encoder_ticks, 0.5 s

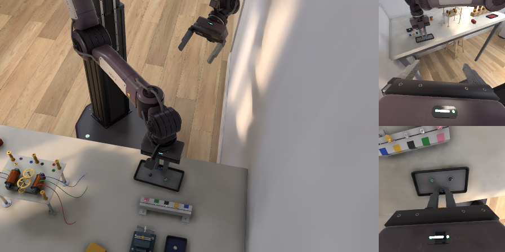R joints 17 2 6 75 9 -93 -134, 537 -294 31, -1 0 -100, -88 -48 0, 16. L joints 25 66 -66 120 -24 10 -151, 353 41 159, 14 -87 -47, -99 -9 -13, 110. Torso joints 824. Camera 879 -677 888, -35 51 -78, 73 67 11
2247,2075,2122,2901,2150,991,521,16,2337,2797,1301,3413,1780,2159,335,110,824

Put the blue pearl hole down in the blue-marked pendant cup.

2248,2075,2126,2886,2146,1006,520,16,2337,2797,1301,3413,1780,2159,335,110,824
